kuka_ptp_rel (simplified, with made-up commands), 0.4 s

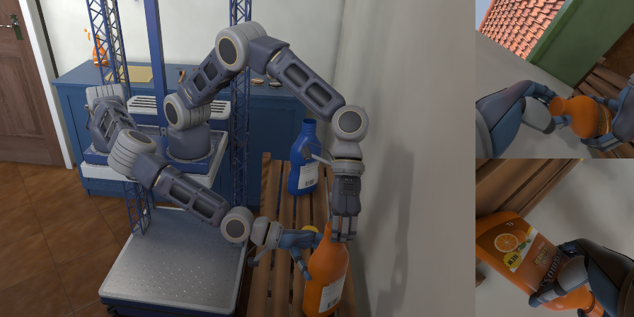R joints -30 86 58 52 87 14 122, 647 565 128, 68 70 -21, -72 70 0, 81, tips 11 -12 102, 18 88 105, 4 89 106, -10 89 103. L joints 49 40 -7 75 46 49 -78, 653 573 242, 0 0 -100, -100 -2 0, 31, tips 15 -17 104, 17 -62 105, 3 -60 105, -11 -56 102. Torso joints 485. Camera 1254 464 768, -84 -13 -52, -16 99 0

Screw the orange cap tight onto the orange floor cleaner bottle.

R: PTP_REL {A1 0.01, A2 0.01, A3 0.03, A4 0.01, A5 0.03, A6 -0.02, A7 -0.06}
R: GRIP(73.2)
L: PTP_REL {A1 -0.10, A2 -0.11, A3 -0.12, A4 0.06, A5 0.01, A6 -0.24, A7 0.61}
L: GRIP(40.4)
L: SET_thumb({thumb_x 6.8, thumb_y 34.9, thumb_z 9.4})
L: SET_index({index_x -1.5, index_y -26.6, index_z 6.2})
L: SET_middle({middle_x -1.6, middle_y -15.7, middle_z 3.3})
L: SET_ring({ring_x 0.0, ring_y -5.4, ring_z 0.0})
